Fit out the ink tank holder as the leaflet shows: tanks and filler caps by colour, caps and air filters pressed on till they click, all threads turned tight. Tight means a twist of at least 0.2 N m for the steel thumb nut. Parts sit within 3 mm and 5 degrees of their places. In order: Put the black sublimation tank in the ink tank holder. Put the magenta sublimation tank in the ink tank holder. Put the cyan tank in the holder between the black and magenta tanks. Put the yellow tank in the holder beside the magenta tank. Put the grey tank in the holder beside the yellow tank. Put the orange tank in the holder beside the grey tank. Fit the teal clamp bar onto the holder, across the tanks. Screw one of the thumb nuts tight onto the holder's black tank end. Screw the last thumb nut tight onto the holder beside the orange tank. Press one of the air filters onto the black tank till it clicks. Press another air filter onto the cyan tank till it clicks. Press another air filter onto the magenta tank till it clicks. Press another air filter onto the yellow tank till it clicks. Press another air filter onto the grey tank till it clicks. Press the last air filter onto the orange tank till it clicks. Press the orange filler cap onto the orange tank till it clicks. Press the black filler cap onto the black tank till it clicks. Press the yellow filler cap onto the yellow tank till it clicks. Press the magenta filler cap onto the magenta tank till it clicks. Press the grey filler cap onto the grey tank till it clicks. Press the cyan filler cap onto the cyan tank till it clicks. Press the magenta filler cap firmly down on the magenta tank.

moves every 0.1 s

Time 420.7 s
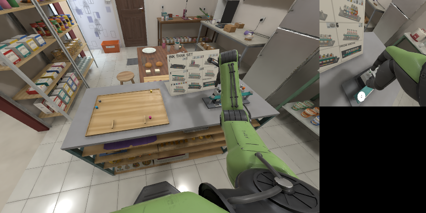C549 R594605391497600499575503566017t515524624i516570626m506543571r490541563e575592310

R464494510499490502500m500500502r500500503
R481497505m500500502
Rr500500501
R500500501500500500500
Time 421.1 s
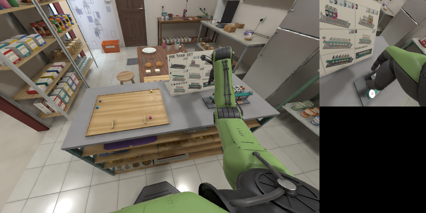C549 R585603393495600498569505572018t515524624i516570625m506543574r490541566e571591313

hold
R499500500 B500500504
B500500518
R499500500500500500500 B500500536
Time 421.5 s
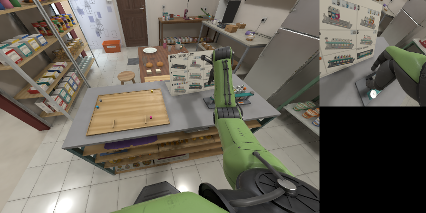C549 R585603394495600498569505572018t515524624i516570625m506543574r490541566e570591313

B500500552
R497500501 B500500558
B500500555
B500500541
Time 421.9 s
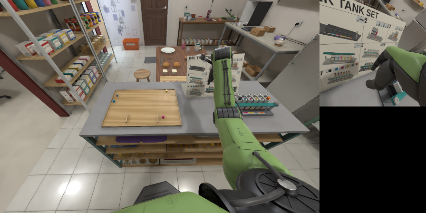C549 R584603394495600498569505572018t515524624i516570625m506543574r490541566e570591313

B500500522
R502500499
R502500499
R501500500
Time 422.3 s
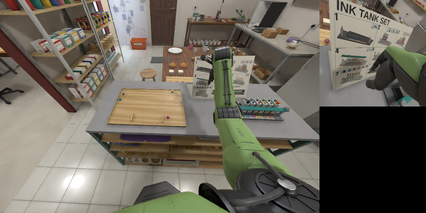C549 R585603394495600498569505572018t515524624i516570625m506543574r490541566e570591313

hold
hold
hold
R484503503499496501500
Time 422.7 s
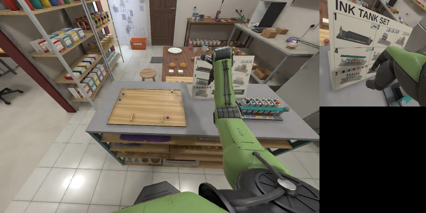C549 R585603394495600498569505572018t515524624i516570625m506543574r490541566e570591313

R467507507498492503500
R453510510498489504500
R448511512498488504500
R446512513499487504500
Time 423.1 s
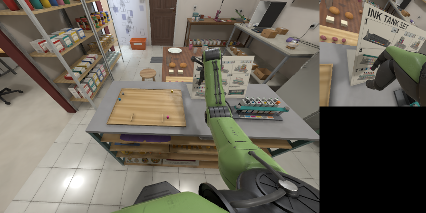C549 R570606397491599495559509580018t515524624i516570625m506543574r490541566e561593315

R446513515500486504500
R446516517502487503500
R447519520504487503500
R451522522506488503500
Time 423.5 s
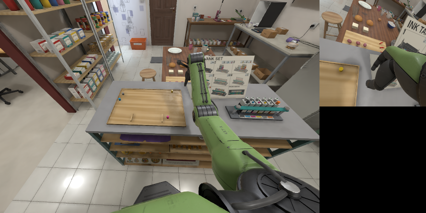C549 R545614404487599494540511591018t515524624i516570625m506543574r490541566e548593317

R454524523508490503500
R459527522508491503500
R466530520508492502500
R481530513
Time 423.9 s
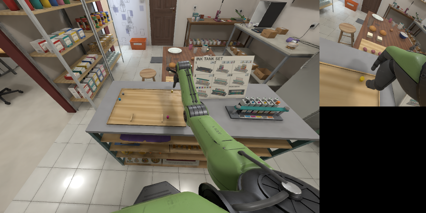C549 R528625414484599502526502596018t515524624i516570625m506543574r490541566e539593318

R496528505503499501500
R502518501
hold
hold
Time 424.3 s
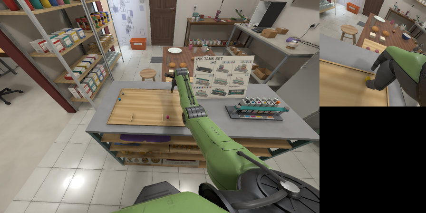C549 R527633415483598504525500597018t515524624i516570625m506543574r490541566e538595317

hold
R500507499t500501500i499499500
R501514499t500505499i500494499m500500498r500500498
R500517500t500503500i500497500m500501500r500499500
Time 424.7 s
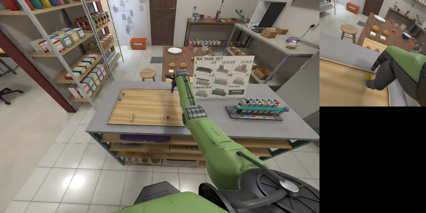C549 R527635415483598504525500597017t515524624i515570625m506543574r490541566e539596316

R500515500t500510500i501490500m500500501
R500509500t500509501i500490501r500500501
Rt500501500i500498499
Rt501506499i501493498m500500498r500501498
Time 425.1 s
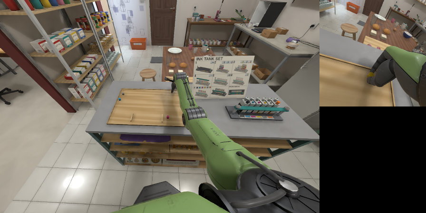C549 R527640415483598505525500597004t515533625i515560626m506543574r490540566e539596316

Rt501506498m500500497r500500497
Rm500500497r500500497
R500497500i501494498m500500497r500500497
R500485500m500500497r500500497
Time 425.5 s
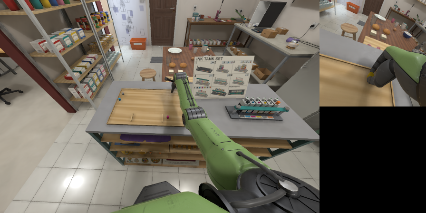C549 R527639415483598504525500597003t515533624i516559625m506544571r490540562e539596316

R500474500m500500497r500500497
R500479500t500506498m500500497
Rm500500497r500501498
hold
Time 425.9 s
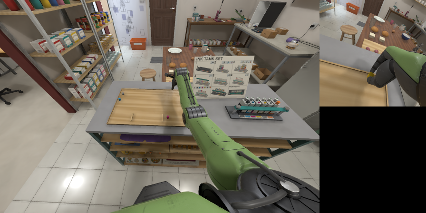C549 R527632415483598505526500597003t515533624i516559625m506544567r490541559e539595317

hold
R511485490496503500500
R524470480492507499500
R537464475490510498500
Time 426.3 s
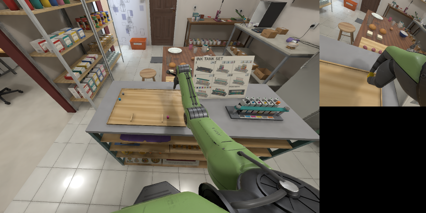C549 R532626411484599500530505595003t515533624i516559625m506544566r490541559e541596316

R544468473489512498500
R550473475490515498500
R554478477491517499500
R558482479493519499500
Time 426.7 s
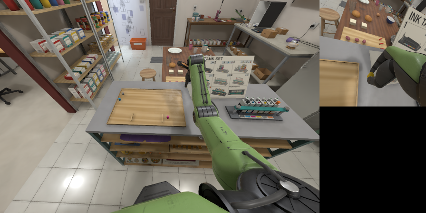C549 R551615400485598490549516586003t515533624i516559625m506544566r490541559e552593317

R561485481495519498500
R562488482496520498500t501506499m500501499r500501499
R562490482497520498500
R562491482498520498500
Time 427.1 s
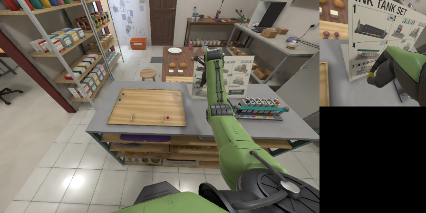C549 R577609393484598489572519567004t515533624i516559625m506545566r490542558e565590315

R561492482499520498500
R561493481500520497500
R561495480500520497500
R560495479501520497500
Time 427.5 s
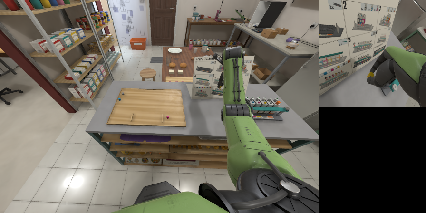C549 R602606386485599493589517543004t515533624i516559625m507545566r490542558e578586312

R560495479501520497500
R559495478502519497500
R559495478503519496500
R558497477504519496500
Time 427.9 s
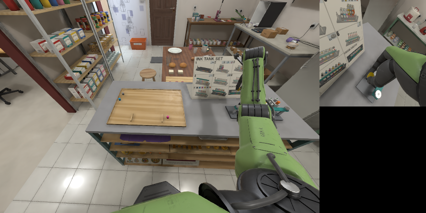C549 R628604377488599500598512516004t515533624i516559625m507545566r490542558e590581307

R557498476505520496500
R557499475506520495500t502506499
R557501475507520495500
R553506476507519496500
